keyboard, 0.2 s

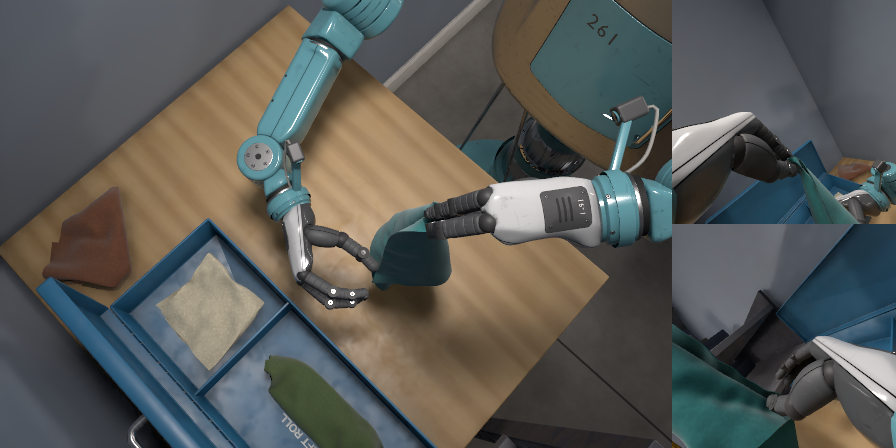R 43 746 152, 92 3 -38, -38 0 -93, 25, tips 15 27 124, 21 67 125, 4 67 125. L 105 519 166, -62 77 13, 77 57 29, 0, tips 13 -39 125, 20 -50 126, 4 -49 126. Base. Camera 1773, 1 96 29, 100 -1 0

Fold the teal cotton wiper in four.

-
